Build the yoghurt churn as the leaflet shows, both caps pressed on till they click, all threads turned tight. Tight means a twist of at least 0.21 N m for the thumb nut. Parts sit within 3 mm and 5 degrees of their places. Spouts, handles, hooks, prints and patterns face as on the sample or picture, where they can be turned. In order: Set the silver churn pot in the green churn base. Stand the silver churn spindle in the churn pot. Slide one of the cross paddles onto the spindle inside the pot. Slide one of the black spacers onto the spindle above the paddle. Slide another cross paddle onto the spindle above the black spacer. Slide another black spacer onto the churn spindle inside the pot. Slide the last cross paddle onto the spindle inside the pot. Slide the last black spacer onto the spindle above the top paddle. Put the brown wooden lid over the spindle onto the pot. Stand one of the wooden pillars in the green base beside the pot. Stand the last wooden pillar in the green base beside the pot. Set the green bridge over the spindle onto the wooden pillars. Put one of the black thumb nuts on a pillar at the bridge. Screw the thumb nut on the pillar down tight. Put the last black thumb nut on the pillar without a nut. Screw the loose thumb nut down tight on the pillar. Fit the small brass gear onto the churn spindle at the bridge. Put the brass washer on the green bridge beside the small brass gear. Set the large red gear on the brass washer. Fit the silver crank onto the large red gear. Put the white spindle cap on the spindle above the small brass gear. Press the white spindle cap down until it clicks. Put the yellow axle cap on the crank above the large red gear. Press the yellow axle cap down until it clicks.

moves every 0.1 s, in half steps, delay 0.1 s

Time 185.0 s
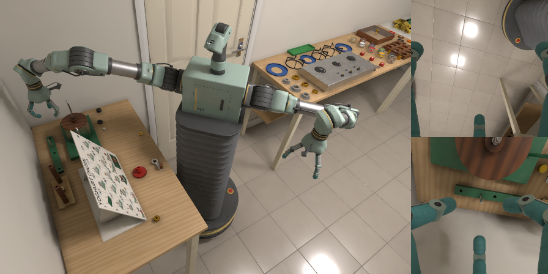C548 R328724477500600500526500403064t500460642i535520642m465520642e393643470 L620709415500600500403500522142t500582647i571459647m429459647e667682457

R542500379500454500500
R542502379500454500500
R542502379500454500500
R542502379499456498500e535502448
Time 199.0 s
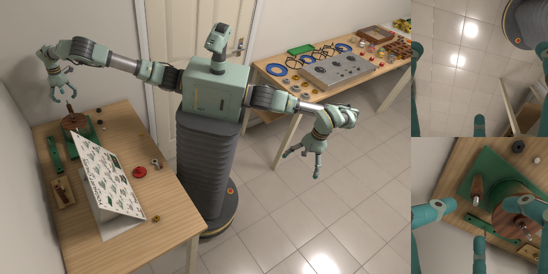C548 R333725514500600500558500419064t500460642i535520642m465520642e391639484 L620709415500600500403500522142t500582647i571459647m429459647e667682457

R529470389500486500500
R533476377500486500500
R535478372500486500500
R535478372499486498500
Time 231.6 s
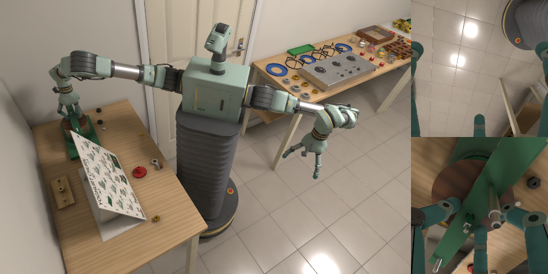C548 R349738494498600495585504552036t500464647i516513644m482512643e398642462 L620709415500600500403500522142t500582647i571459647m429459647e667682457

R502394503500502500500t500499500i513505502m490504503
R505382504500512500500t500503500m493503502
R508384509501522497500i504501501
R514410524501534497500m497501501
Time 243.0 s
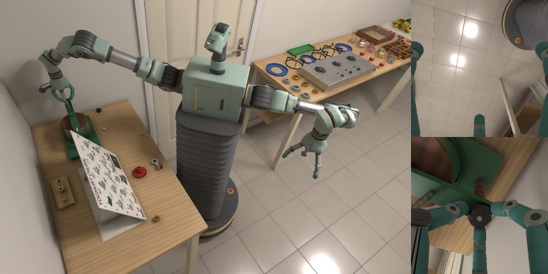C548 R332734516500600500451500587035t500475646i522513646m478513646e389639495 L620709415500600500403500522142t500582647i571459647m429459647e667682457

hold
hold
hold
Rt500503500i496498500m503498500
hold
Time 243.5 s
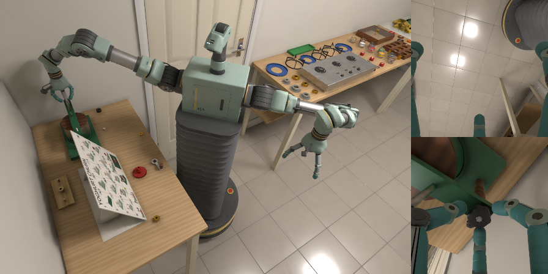C548 R332734516500600500444500583038t500473646i523514646m477514646e389639496 L620709415500600500403500522142t500582647i571459647m429459647e667682457

Rm503498500
Rt500503500i496497500m503498500
Rt500503500m504498500
Rt500503500i496498500m501499500
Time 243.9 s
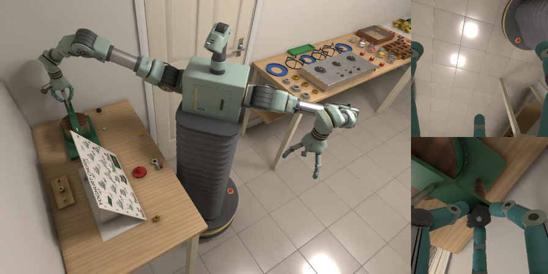C548 R332734516500600500444500583030t500476646i519511646m480512646e389639496 L620709415500600500403500522142t500582647i571459647m429459647e667682457

Rt500501501i501500500m499500500
R503498501t500503499i494496497m506496497
Rt500508497i488493494m513492494
Rt500509496i487492494m514492494
R503498501500508500500
R503496501500524500500i488493494
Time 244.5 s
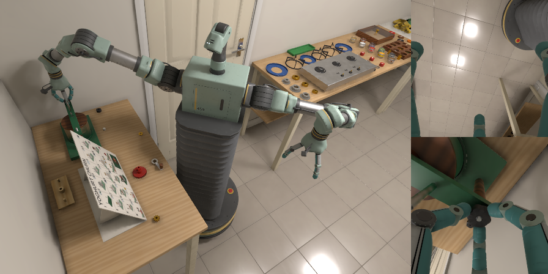C548 R332734516500600500444500583026t500479646i517510646m481511646e389639496 L620709415500600500403500522142t500582647i571459647m429459647e667682457

R503496501500550500500
R503496501500584500500i487493493
R503498501500610500500t500510495i485493492m514491493
R503498501500626500500t500507497i487494494m511493495
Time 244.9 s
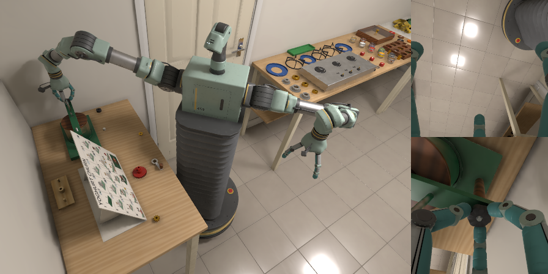C548 R332734516500600500471500596026t500479646i518509646m482511646e389640493 L620709415500600500403500522142t500582647i571459647m429459647e667682457

R503498501500630500500t500509496i485493493m512491494
R503496501500632500500t500510496i483492492m514490493
R503498501500632500500t500511495i482491491m516489492
R503498501501632502500
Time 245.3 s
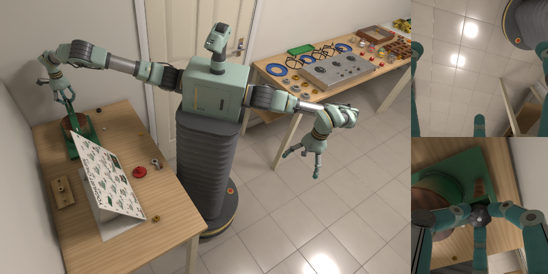C548 R332734516501600500542499591025t500479646i518510646m482511646e388645486 L620709415500600500403500522142t500582647i571459647m429459647e667682457

R503498501501616502500
R502496499501578502500i481492491
R502496499498540501500t500510496i483493492m513491493
Rt500511495i481492491m515490492
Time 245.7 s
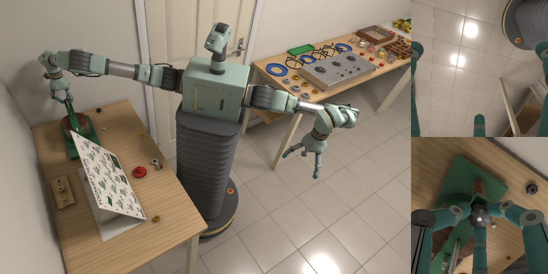C548 R333734516500600501586499551025t500479646i518509646m483511646e387651480 L620709415500600500403500522142t500582647i571459647m429459647e667682457

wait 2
Rt500510496i483493492m513491493
Rt500504498i493497497m505496497
Rt500499500i501500500m499500500
Rt500498500i502501500m498501500
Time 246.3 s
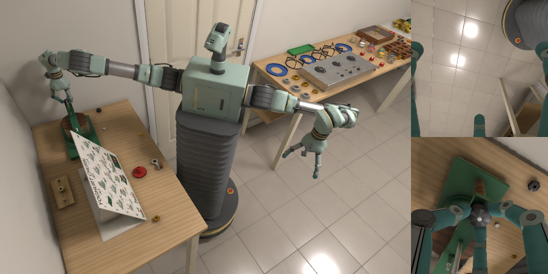C548 R333734516500600500588500548026t500479646i519510646m482511646e387651479 L620709415500600500403500522142t500582647i571459647m429459647e667682457

Rt500497500i502501500m497501500
R501498502t500497500i502501500m497501500
Rt500498500
Ri500501499
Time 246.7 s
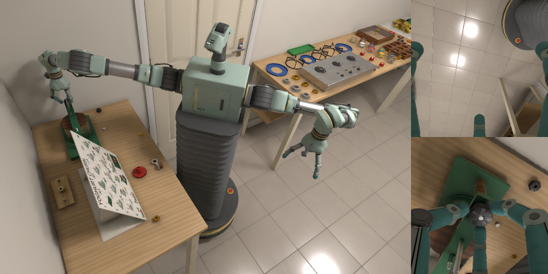C548 R333734516500600500588500548033t500476646i522511647m479513646e387651479 L620709415500600500403500522142t500582647i571459647m429459647e667682457

R502498503500498500500
R502498503500484500500
R502498503500464500500i501501500m499501500
R504496502500432500500t500499500
R501496502500402500500t500498500m498500500
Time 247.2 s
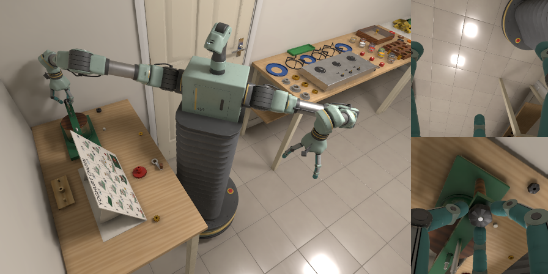C548 R332734516500600500584500554034t500475646i522512646m479513646e387650480 L620709415500600500403500522142t500582647i571459647m429459647e667682457

R503496501500382500500t500498501
R501498502500372500500
R501498502500368500500
R501496502500368500500
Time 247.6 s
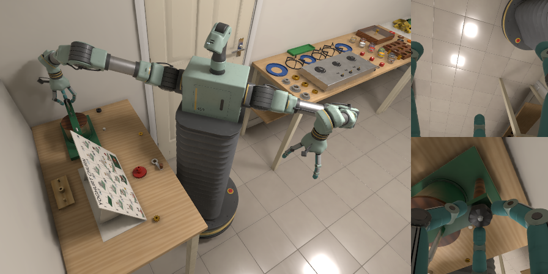C548 R333734516500600500540500592037t500473646i523513646m477513646e388645486 L620709415500600500403500522142t500582647i571459647m429459647e667682457

R501496502500368500500
R501496502500370500500
R501498502500402500500
R503498501500442500500
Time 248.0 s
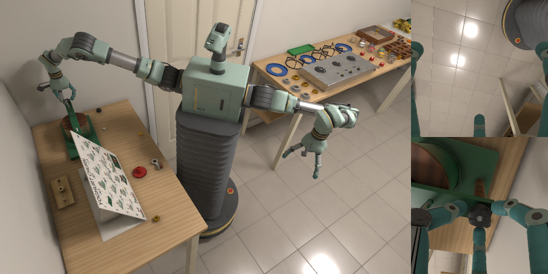C548 R333734516500600500467500594037t500473647i523513646m477513646e389640493 L620709415500600500403500522142t500582647i571459647m429459647e667682457

hold
hold
hold
Rt500503500i499500500m502499500
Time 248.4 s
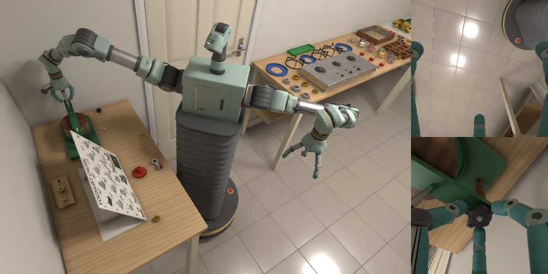C548 R333734516500600500444500583037t500473647i523513646m477513646e389639496 L620709415500600500403500522142t500582647i571459647m429459647e667682457

Rt500505500i497498500m504498500
Rt500505500
Rt500505500i497498500m504498500
Rt500505500i497498500m504498500
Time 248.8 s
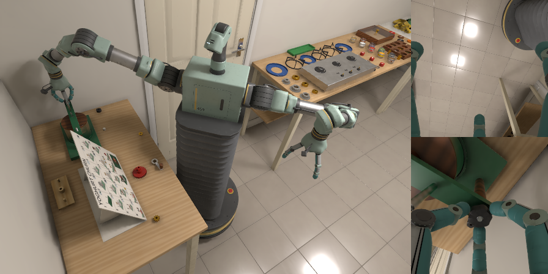C548 R333734516500600500444500583030t500478647i520511646m480512646e389639496 L620709415500600500403500522142t500582647i571459647m429459647e667682457

Rt500501500i496498501m500501500
Rt500504498i496498498m505497498
Rt500509495i489494494m512493494
Rt500511495i487493493m515491493
R501498502498514501500t500510496i489494495m513493494
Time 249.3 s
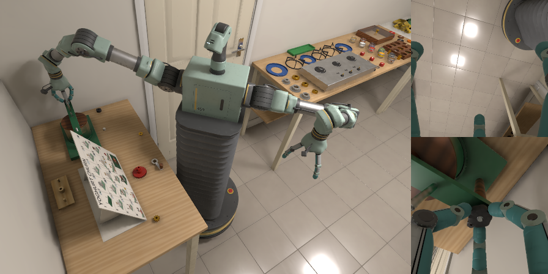C548 R333734516500600500444500583026t500480646i519510646m481511646e389639496 L620709415500600500403500522142t500582647i571459647m429459647e667682457

R501496502498534501500m512493494
R501496502500568500500i489494495
R501496502500598500500
R501498502500620500500
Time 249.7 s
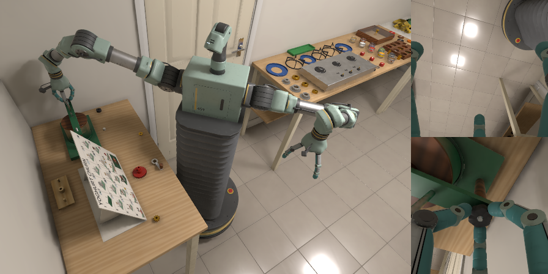C548 R333734516500600500464500593026t500480646i519510646m482511646e389640495 L620709415500600500403500522142t500582647i571459647m429459647e667682457

R501496502500628500500
R501496502500632500500
R501496502500632500500
R501498502501632502500
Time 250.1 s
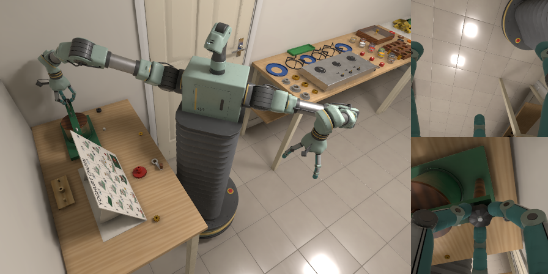C548 R333734516501600500534500594026t500480646i519510646m482511646e388644487 L620709415500600500403500522142t500582647i571459647m429459647e667682457

R503498501501630502500t500509496m510491495
R504498502500598500500
R504496502500558500500
Rt500510496i486495494
